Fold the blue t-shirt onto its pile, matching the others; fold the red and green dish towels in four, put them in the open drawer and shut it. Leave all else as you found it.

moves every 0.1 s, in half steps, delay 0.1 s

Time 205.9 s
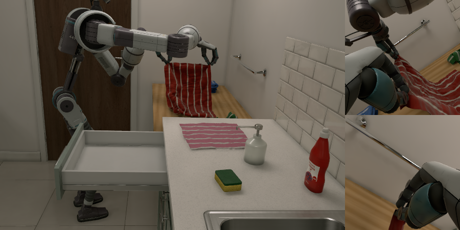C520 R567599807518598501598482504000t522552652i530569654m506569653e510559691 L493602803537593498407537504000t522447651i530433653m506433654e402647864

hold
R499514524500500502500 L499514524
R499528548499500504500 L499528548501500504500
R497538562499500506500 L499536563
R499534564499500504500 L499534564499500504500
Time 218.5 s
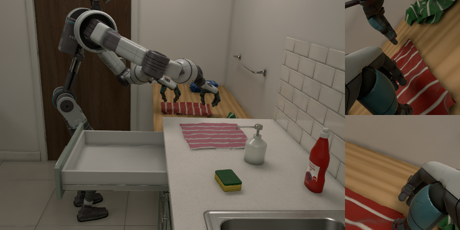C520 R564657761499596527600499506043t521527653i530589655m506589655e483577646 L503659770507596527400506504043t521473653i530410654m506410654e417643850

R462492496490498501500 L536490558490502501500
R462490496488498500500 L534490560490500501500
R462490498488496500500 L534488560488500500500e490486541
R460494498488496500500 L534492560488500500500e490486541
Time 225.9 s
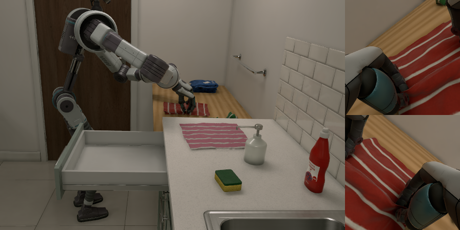C520 R529672761503600500598497518002t523549651i530570654m506571653e482584647 L529674808503600500400503503000t523449651i529429653m506428653e406641871

R500486500e502486498 L500486500t500496499
R500480500i500496499 L500480500m500502500
R500472500 L500472500t500495499
R500472500 L498472500i500504499
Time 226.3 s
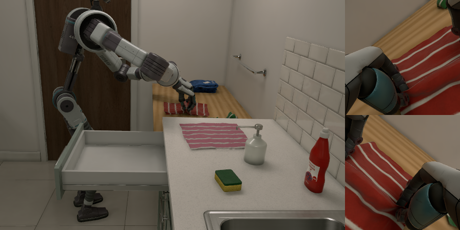C520 R529668761503600500598497518002t522549651i529570653m506571653e482581646 L529670808503600500400503502000t522449651i529429653m506429653e407640871

R500468500 L500468500i500505499e513488510
R500468500 L500468500t500495498m500502499
R500472500 L500472500t500494498
R500482500 L500482500
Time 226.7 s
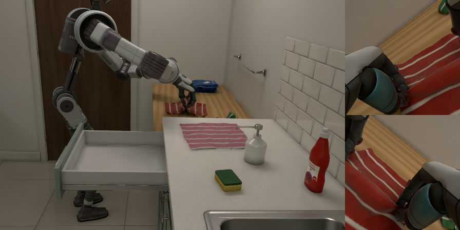C520 R529661761503600500598497518002t522548651i530570654m506571653e482579645 L529663807503600500400503502000t522450652i529430654m506429653e409638872

Li500505498m500502500
hold
hold
hold
R500480500 L500482500
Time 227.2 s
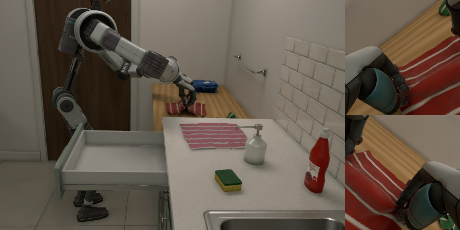C520 R529660761503600500598497518002t522548651i530570654m506571653e481578645 L529662808503600500400503502000t522449652i530430654m506430654e410637873

R500460500 L500462500
R502450500 L500450500
R500454500 L498454500
R500454500e501478494 L500454500
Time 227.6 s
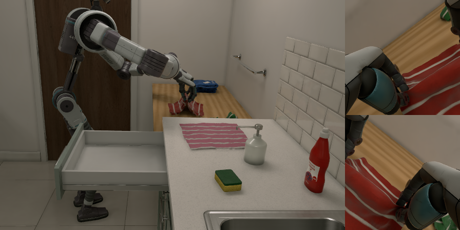C520 R529652761503600500598497518002t522548651i530570654m506571653e481576644 L529654808503600500400503502000t522449652i530430654m506430654e412635873

R500452502e503476494 L500450500
R500450500 L498448500
R500448500 L494450499
R500444502500498500500 L496444501500498500500e519478507
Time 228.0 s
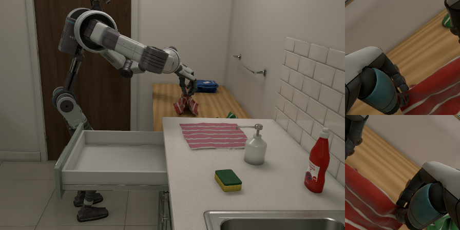C520 R529641761503600500598497518002t522548651i530570654m506571653e481572643 L528644807503600500400503502000t522449652i530430654m506430654e416632874

R498446502 L496446501e519476507
R498446502500498500500 L496448501500498500500e518478505
R500446502 L496446499e518480503
R498448500500498498500 L494446499500500498500e518482505
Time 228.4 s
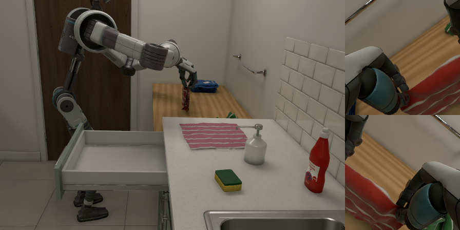C520 R529629762503600500598497520002t522548651i530570654m506571653e481568642 L528632808504600500400504501000t522449652i530430654m506430654e420628875

R496450499 L492450501500500498500
R494450499501500496500 L492450501501500496500
R494448501 L492450501
R494450501501500496500 L492452499500500498500
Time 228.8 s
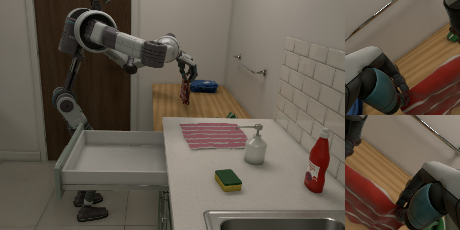C520 R528619761506600501598494520002t522548651i530570654m506571653e481565641 L526621808506600500400506501000t522449652i530430654m506430654e423624876

R496452499 L494450499500500498500
R496450499500500498500 L494450499501500496500
R496454499500500498500 L492454501
R496472499500500498500e500484498 L494472499500500498500
